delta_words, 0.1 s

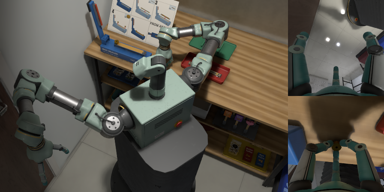R 124 1382 1247, 0 100 0, 67 0 -74, 23, tips 0 -17 146, 17 10 147, -18 11 146. L -365 1136 518, 0 100 0, 82 0 57, 142, tips 0 82 147, 71 -41 147, -71 -41 147. Camera 2187, 1 80 59, 100 -1 0

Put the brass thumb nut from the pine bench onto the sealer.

R left 1 up 16 away 1 ccw 12 close 17t500517492i482489489m520488489 L right 0 tipaway 0
